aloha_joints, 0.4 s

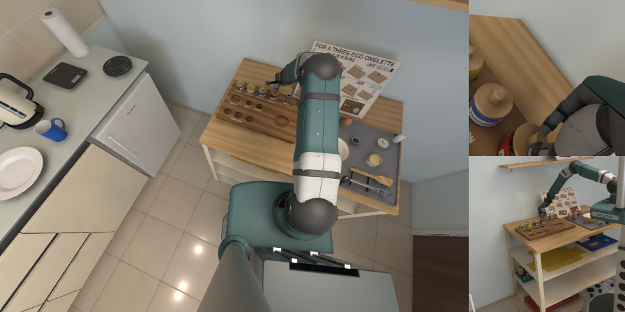R joints 0 64 74 5 0, 759 14 947, 0 0 -100, 100 0 0, 3, tips 16 34 124, 16 59 126, 7 45 63. Torso joints 800. Base. Camera -2 178 1727, 39 4 -92, 10 -100 0
[0.002, 1.125, 1.291, 0.080, 0.000, 0.03, 0.016, 0.034, 0.124, 0.016, 0.059, 0.126, 0.007, 0.045, 0.063, 0.800, 0.000, 0.000, 0.000]

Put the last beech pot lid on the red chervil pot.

[0.002, 1.147, 1.283, 0.065, 0.000, 0.00, 0.017, 0.047, 0.120, 0.018, 0.046, 0.121, 0.007, 0.045, 0.062, 0.800, 0.000, 0.000, 0.000]
